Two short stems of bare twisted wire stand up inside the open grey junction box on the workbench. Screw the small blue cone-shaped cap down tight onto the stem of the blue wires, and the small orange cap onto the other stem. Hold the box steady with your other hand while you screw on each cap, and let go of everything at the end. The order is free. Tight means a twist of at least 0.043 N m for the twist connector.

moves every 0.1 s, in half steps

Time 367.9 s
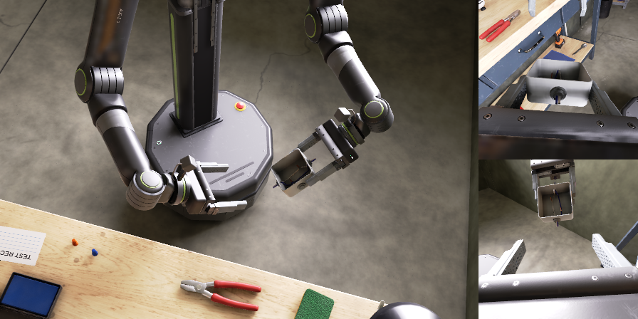C561 R513761382586544527536485408101e435735434 L554768398423550460468525592084e572738490

R404460457505508545500
R401468455504514550500
R395478454506520555500
R392488454504524559500
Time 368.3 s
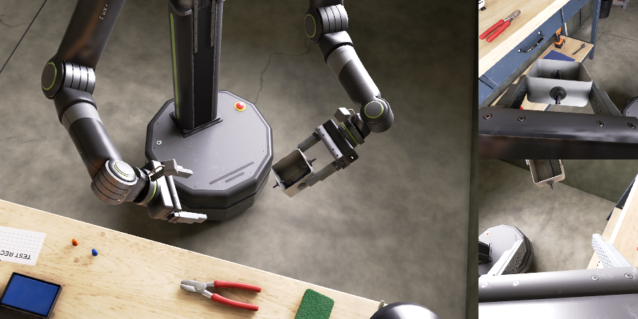C561 R491755371565573521529502404101e422723425 L554768398423550460468525592084e572738490

R392496454501528559500
R392498454499532558500
R395500454499536556500
R400504457497536550500
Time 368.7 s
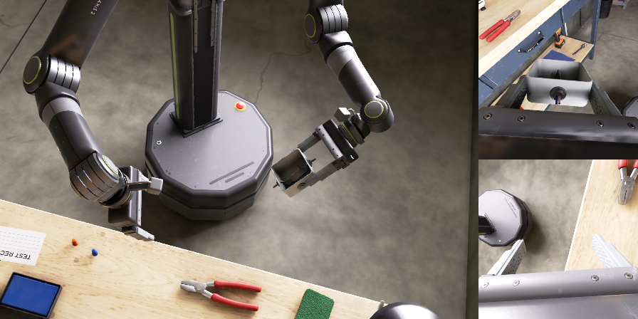C561 R467754360532594509502509400101e418715420 L554768398423550460468525592084e572738490

R403512459494532543500
R405522460494528536500
R408532462495522527500
R425532470496516518500
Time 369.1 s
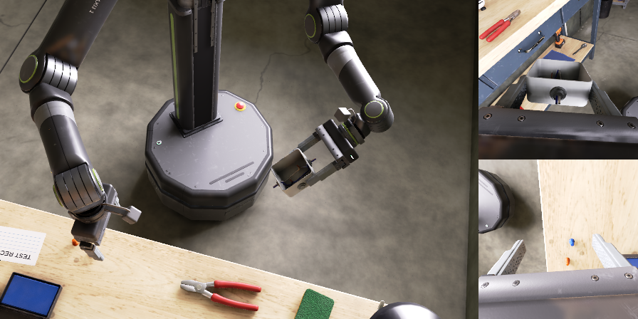C561 R446759350506600502478503402101e417712418 L554768398423550460468525592084e572738490

R451526481495510511500
R475516491497504508500
hold
hold
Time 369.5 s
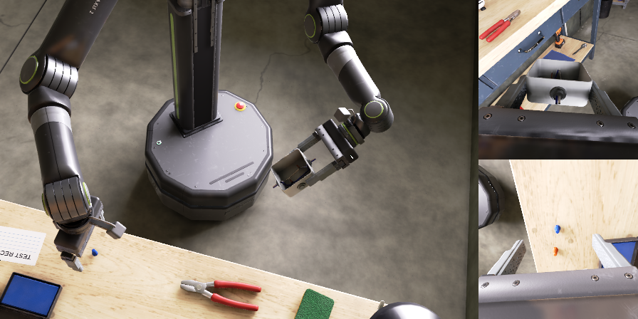C561 R439763347500600500474500404101e418712418 L554768398423550460468525592084e572738490

hold
hold
hold
R501504503498500499460
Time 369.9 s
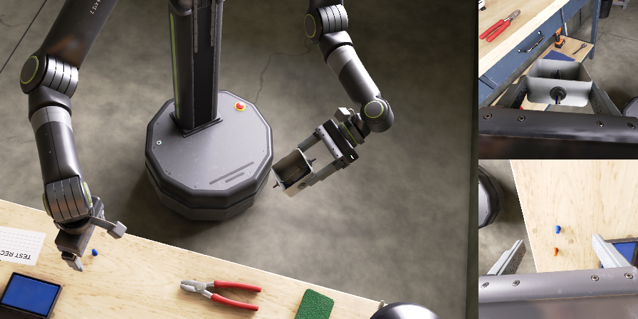C561 R439763347500600500474500403101e418712418 L554768398423550460468525592084e572738490

R501510503498500499460
R500518504500500500460
R500524504
R502528504500500500460
